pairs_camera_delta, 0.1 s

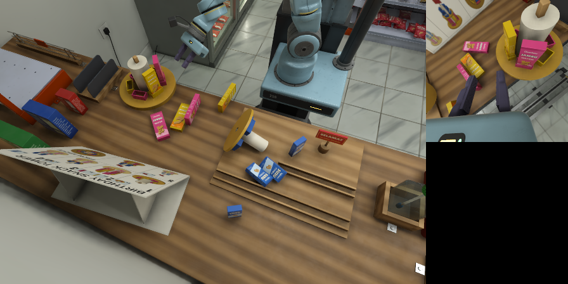R -119 -294 857, -61 73 31, -60 -68 42, 36. Base. Camera 1604, -7 -48 -87

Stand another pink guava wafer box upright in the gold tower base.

position x=+10 y=+26 z=+4 rotation rx=-0.5 ry=-3.6 rz=-8.0 | base forward=+0 left=+0 turn_left=+0.0
